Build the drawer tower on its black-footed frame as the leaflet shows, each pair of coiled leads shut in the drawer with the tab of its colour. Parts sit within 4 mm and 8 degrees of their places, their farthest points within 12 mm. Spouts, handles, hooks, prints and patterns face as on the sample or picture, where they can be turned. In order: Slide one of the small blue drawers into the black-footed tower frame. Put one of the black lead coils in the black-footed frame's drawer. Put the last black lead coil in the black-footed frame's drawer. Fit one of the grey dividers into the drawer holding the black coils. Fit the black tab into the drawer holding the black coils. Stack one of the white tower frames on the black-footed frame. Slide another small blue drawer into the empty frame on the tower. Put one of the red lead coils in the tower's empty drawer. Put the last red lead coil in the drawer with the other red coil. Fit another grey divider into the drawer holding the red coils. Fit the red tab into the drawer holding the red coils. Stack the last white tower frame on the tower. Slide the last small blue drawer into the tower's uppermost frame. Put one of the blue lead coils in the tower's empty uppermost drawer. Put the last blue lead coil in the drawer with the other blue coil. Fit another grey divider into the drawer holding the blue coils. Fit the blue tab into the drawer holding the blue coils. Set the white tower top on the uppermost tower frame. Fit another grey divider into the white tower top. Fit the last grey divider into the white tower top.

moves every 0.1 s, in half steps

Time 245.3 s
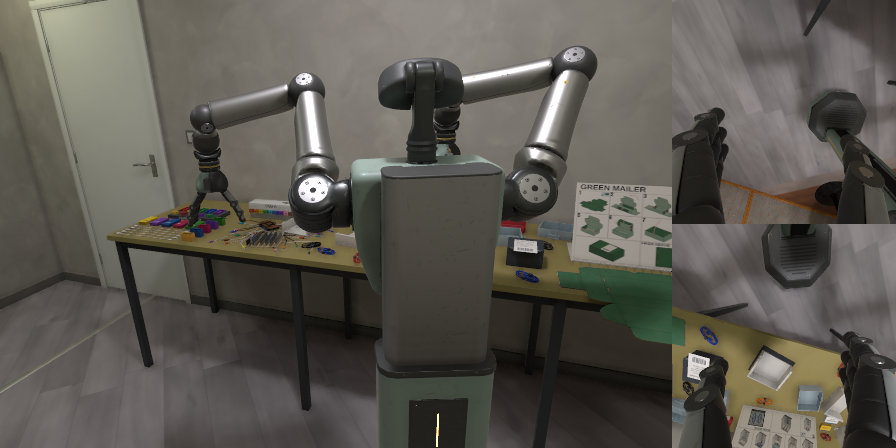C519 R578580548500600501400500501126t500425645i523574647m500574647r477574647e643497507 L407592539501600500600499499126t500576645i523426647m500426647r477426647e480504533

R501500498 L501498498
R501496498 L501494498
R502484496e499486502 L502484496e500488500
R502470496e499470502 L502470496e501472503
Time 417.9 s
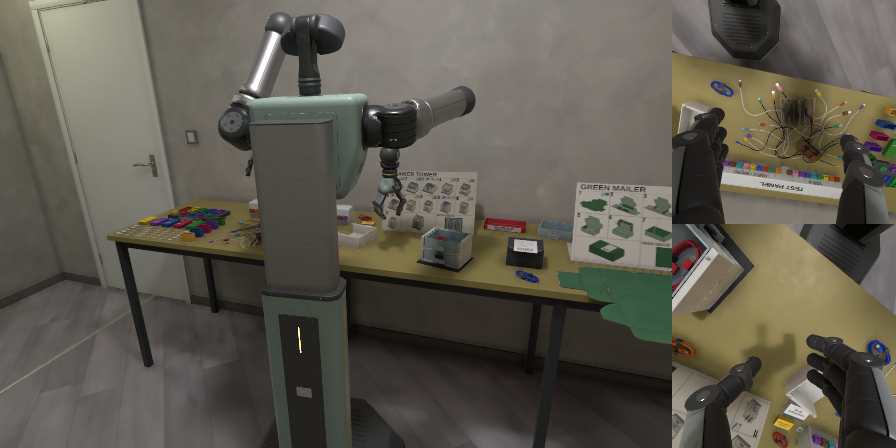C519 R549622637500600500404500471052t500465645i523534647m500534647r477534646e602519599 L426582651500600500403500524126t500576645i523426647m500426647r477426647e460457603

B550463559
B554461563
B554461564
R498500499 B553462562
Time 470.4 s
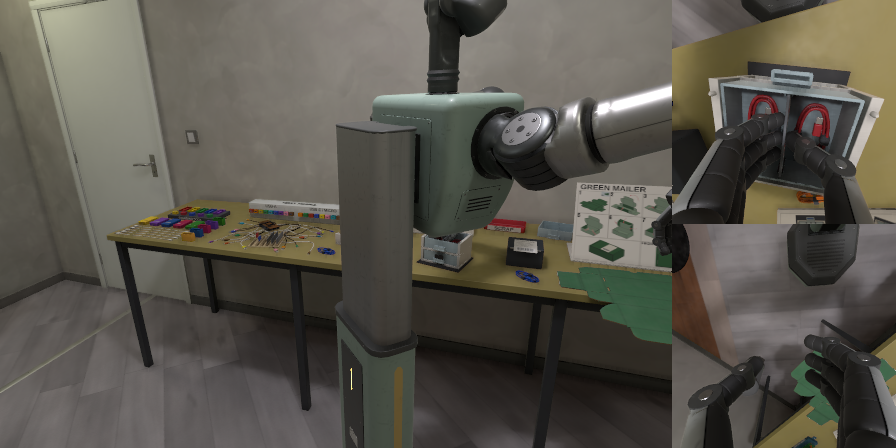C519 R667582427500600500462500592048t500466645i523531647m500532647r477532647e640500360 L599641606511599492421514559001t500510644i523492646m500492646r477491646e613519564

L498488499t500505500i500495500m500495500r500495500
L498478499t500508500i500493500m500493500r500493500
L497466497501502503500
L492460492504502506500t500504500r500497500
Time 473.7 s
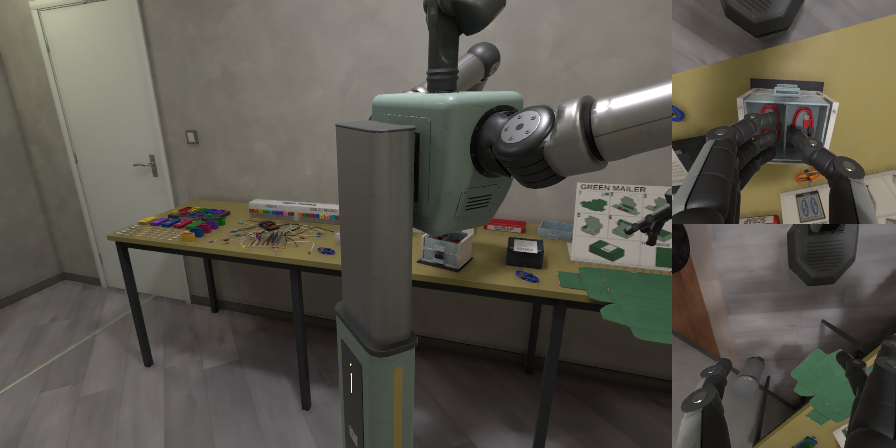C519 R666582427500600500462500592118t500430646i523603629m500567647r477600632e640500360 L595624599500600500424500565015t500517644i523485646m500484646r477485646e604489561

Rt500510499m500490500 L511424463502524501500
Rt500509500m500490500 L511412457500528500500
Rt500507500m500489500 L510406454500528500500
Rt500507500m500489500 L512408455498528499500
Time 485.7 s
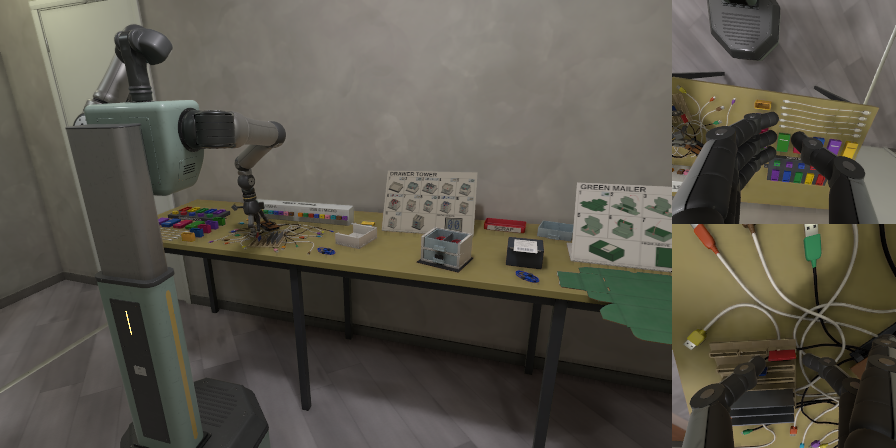C519 R403654688510600502512497599042t500469645i523599632m500529647r477601631e437543641 L299582683500600500405500531015t500517644i523485646m500484646r477485646e329456633

R502516496e483506504
hold
R501502498
hold
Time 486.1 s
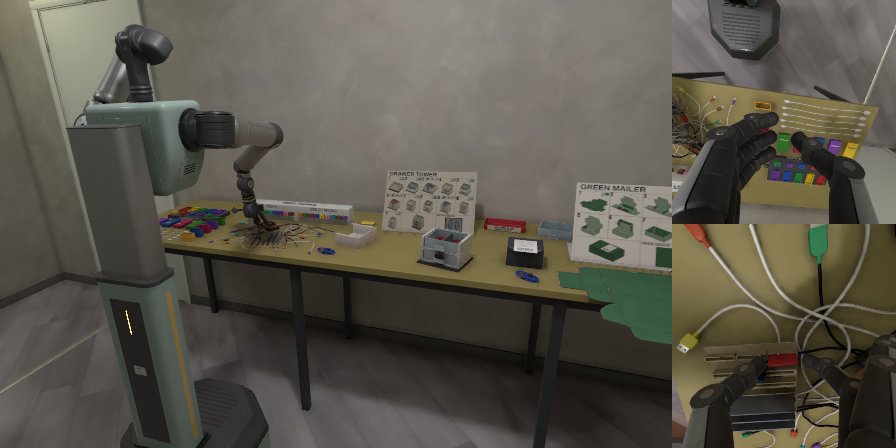C519 R403656688511599502512497599042t500469645i523599632m500529647r477601631e435544641 L300582682500600500405500531015t500517644i523485646m500484646r477485646e329456633

hold
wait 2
Rt500502500i500503497m500498500r500502498
Rt500505500m500495500
hold
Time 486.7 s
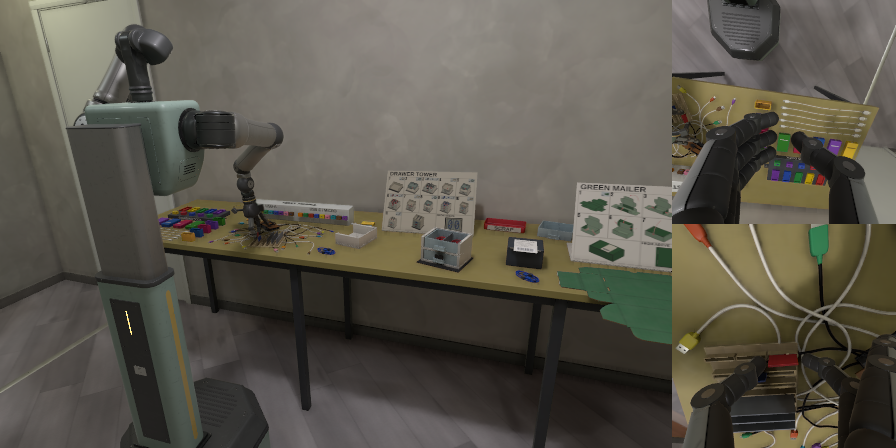C519 R403656688511599502511497599039t500471645i523599633m500527647r477600631e435544641 L299582682500600500405500531015t500517644i523485646m500484646r477485646e329456633

Rt500505500m500495500
Rt500505500i500504496m500495500
Rt500502499m500497499
R501496498t500502499i500502498m500495498r500500499
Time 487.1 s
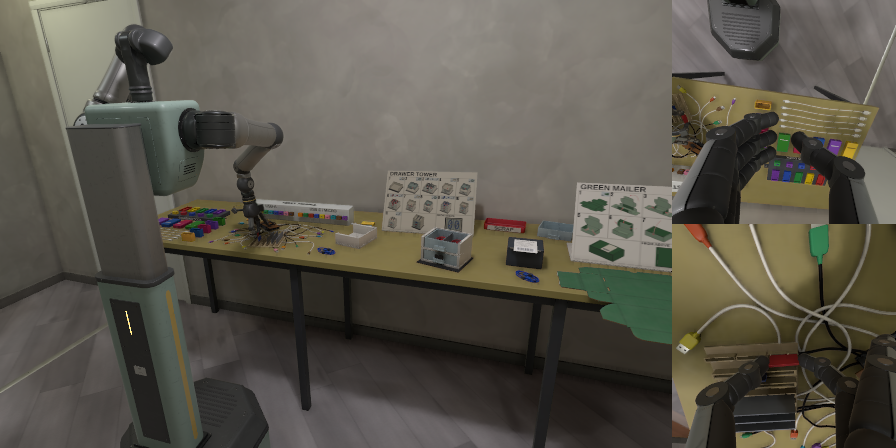C519 R403656688511599502511497599031t500474645i523598633m500524647r477600632e435544641 L299582682500600500405500531015t500517644i523485646m500484646r477485646e329456633

R501488498t500504499i500500499m500494498r500498501
R501476498i500499500r500498502
R501464498m500495499
R501458498
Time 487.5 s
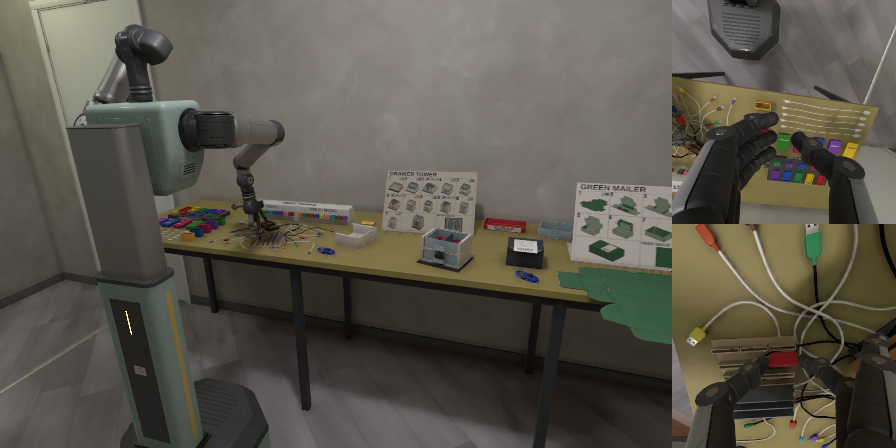C519 R403651688511599502511497599031t500475645i523593637m500523646r477596635e437541641 L299582682500600500405500531015t500517644i523485646m500484646r477485646e329456633

R499460497i500503498r500501499
R500472496
R501484498
hold
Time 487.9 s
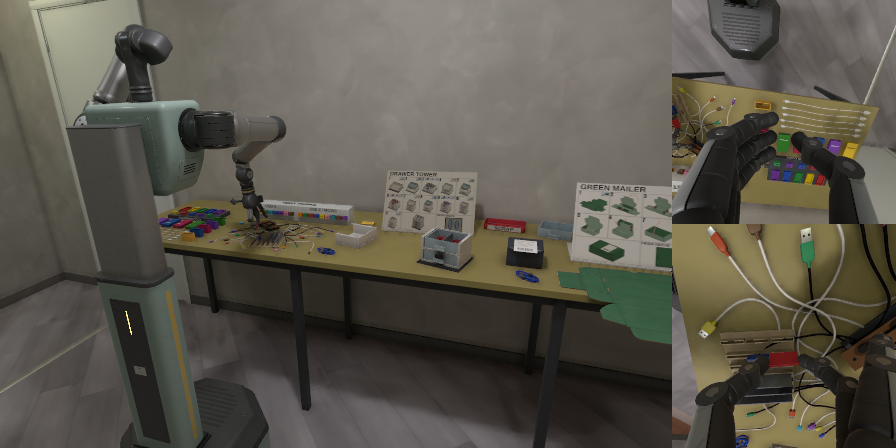C519 R403646688511599502512497599031t500475645i523596635m500523646r477594636e439538641 L299582682500600500405500531015t500517644i523485646m500484646r477485646e329456633

hold
R499498497
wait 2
R513494488500496500500
R529490477500488500500
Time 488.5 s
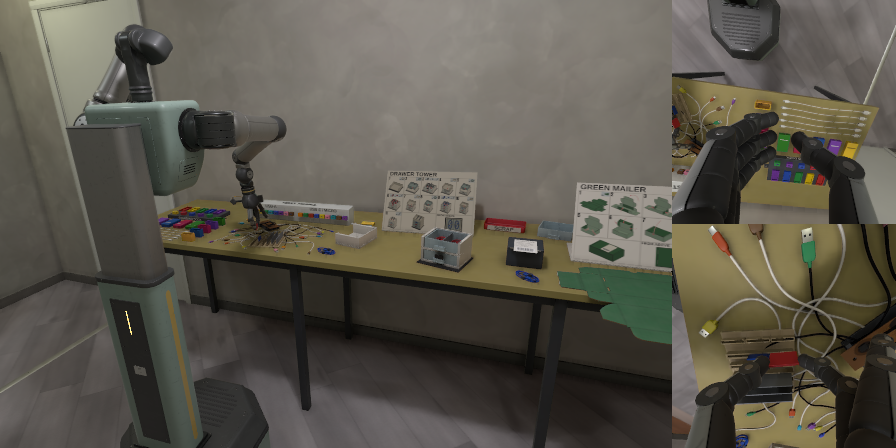C519 R404646687511599502510497599031t500475645i523596635m500523646r477594637e440537641 L299582682500600500405500531015t500517644i523485646m500484646r477485646e329456633

R548484461500480500500e555476477
R564480449500474500500e569466468
R576476441500470500500e581464455
R580474438499468502500e585464446
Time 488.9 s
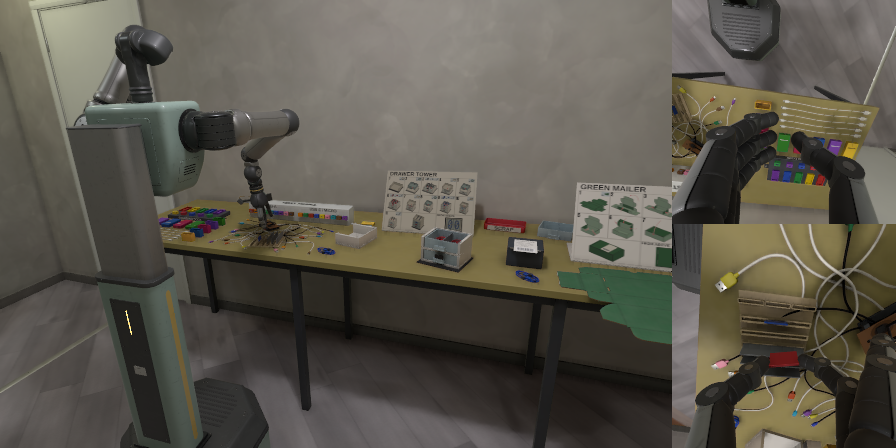C519 R417642678511599504492497600031t500475645i523596635m500523646r477594637e455531633 L299582682500600500405500531015t500517644i523485646m500484646r477485646e329457633

R579474439499466502500
R577476439500466500500
R576474441500468500500
R577474439500468500500e572490419
